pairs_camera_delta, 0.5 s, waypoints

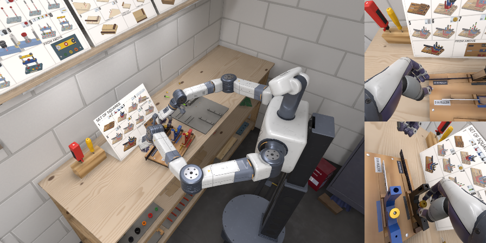R -106 28 1635, 0 71 70, -93 26 -25, 10, tips 15 29 125, 15 65 126, 6 44 74, -10 40 66, -21 39 59. L -178 130 1452, 27 42 86, 96 -10 -25, 18, tips 15 -31 124, 21 -64 125, 4 -63 125, -12 -64 122, -27 -66 110. Base. Camera 1253, -1 -72 -70

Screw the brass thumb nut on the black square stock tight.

R: position x=+0 y=+1 z=+0 rotation rx=-0.3 ry=+20.6 rz=+19.8 grip=-10 thumb thumb_x=+1 thumb_y=+9 thumb_z=-2 index index_x=+1 index_y=-9 index_z=-2 middle middle_x=+0 middle_y=+0 middle_z=-3 ring ring_x=+0 ring_y=+0 ring_z=-4 little little_x=+0 little_y=+0 little_z=-3 | L: position x=+0 y=+0 z=+0 grip=-1 thumb thumb_x=+0 thumb_y=+0 thumb_z=+0 index index_x=+0 index_y=-1 index_z=+0 little little_x=+0 little_y=+0 little_z=+0 | base forward=+0 left=-1 turn_left=+0.0
